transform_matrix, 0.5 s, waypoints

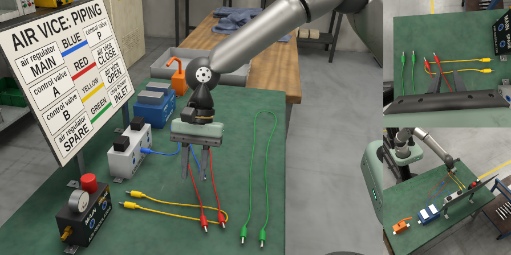R 585 282 96, 0 37 -93, 100 3 1, 28. Camera 451 863 567, 20 -84 -50, -97 -24 1
matrix: -0.027 1.000 -0.004 0.585 0.929 0.026 0.370 0.282 0.370 0.006 -0.929 0.096; gripper: 0.028

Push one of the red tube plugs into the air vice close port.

matrix: -0.352 0.925 -0.141 0.552 0.860 0.379 0.342 0.319 0.370 -0.001 -0.929 0.067
